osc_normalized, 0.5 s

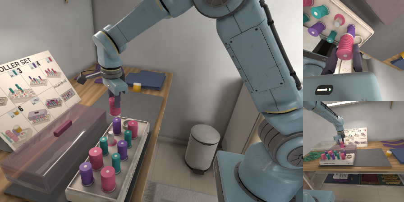R 583 -95 211, 1 0 -100, 73 -69 1, 37. Base. Camera 364 413 523, 13 -86 -50, -98 -19 7

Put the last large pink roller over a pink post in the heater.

[-0.014, 0.225, -0.212, 0.007, 0.006, -0.149, 0.24, 0.000, 0.000, 0.000]
